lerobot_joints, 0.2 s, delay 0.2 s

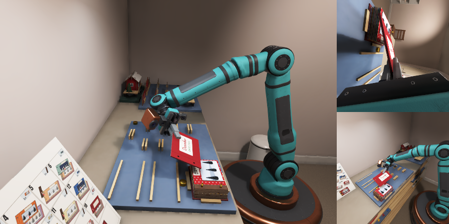R joints 91 13 106 71 96 -51, 262 -625 130, 94 24 -23, 13 37 92, 4. Base. Camera 969 -741 532, -92 10 -38, 9 99 5
{"j1.pos": 90.8, "j2.pos": 12.6, "j3.pos": 106.4, "j4.pos": 71.2, "j5.pos": 96.2, "j6.pos": -50.9, "grip.pos": 3, "forward.pos": 0.0, "left.pos": 0.0, "turn_left.pos": 0.0}

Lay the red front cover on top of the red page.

{"j1.pos": 84.7, "j2.pos": 11.2, "j3.pos": 112.1, "j4.pos": 75.1, "j5.pos": 95.5, "j6.pos": -35.6, "grip.pos": 0, "forward.pos": -0.1, "left.pos": -0.1, "turn_left.pos": 0.0}
